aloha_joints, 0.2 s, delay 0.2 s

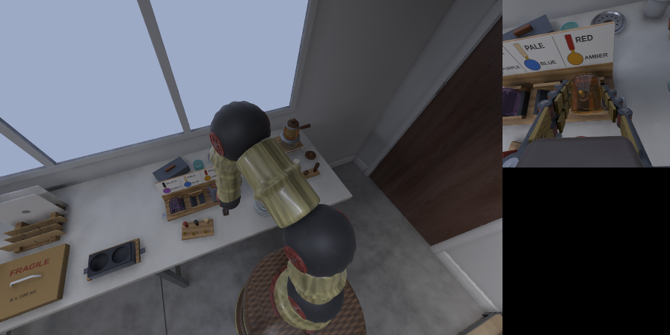R joints -14 16 42 113 10 -35 10, 586 109 941, 67 6 -74, -6 -99 -14, 54. Torso joints 324. Base. Camera 45 163 1807, 55 -25 -80, -41 -91 0
[-0.240, 0.287, 0.736, 1.974, 0.172, -0.604, 0.170, 0.41, 0.324, 0.000, 0.000, 0.000]

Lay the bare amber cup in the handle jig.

[-0.236, 0.338, 0.752, 1.929, 0.168, -0.631, 0.169, 0.37, 0.324, 0.000, 0.000, 0.000]
